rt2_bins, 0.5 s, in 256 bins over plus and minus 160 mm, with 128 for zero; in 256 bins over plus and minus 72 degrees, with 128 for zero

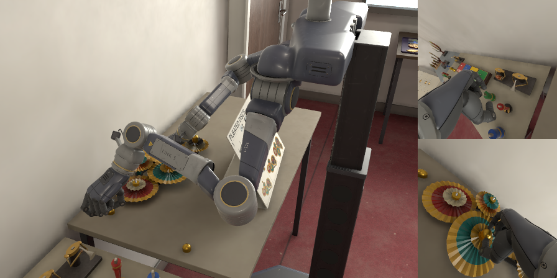R 501 27 866, -1 0 -100, 100 -1 -1, 11, tips 17 28 106, 17 65 108, 7 43 69, -10 40 61, -21 40 55. L 443 481 1003, -1 0 -100, -54 -84 0, 19, tips 16 -23 107, 17 -71 108, 6 -43 74, -10 -40 66, -21 -39 59. Base. Camera -148 1166 1735, 34 -79 -50, -92 -40 0

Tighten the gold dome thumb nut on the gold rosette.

0 126 128 128 128 128 31 255 128 129 128 128 128 128 128 128 124 128 129 125 127 128 126 128 128 128 128 128 128 204 128 128 128 128 128 128 128 128 128 128 128 128 128 128 128 128 128 128
